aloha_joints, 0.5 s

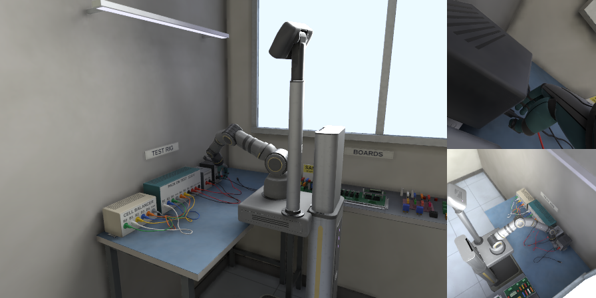R joints -2 60 -37 73 -3 47 93, 528 -276 52, 9 3 -100, -27 -96 -5, 18, tips 13 24 105, 18 55 106, 3 55 106. Torso joints 577. Base. Camera -371 1205 625, 50 -84 -22, -86 -51 -2
[-0.039, 1.054, -0.644, 1.283, -0.061, 0.814, 1.621, 0.23, 0.013, 0.024, 0.105, 0.018, 0.055, 0.106, 0.003, 0.055, 0.106, 0.577, 0.000, 0.000, 0.000]

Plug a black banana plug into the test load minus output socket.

[-0.039, 1.060, -0.643, 1.284, -0.060, 0.805, 1.624, 0.14, 0.013, 0.028, 0.105, 0.018, 0.050, 0.106, 0.003, 0.050, 0.106, 0.577, 0.000, 0.000, 0.000]
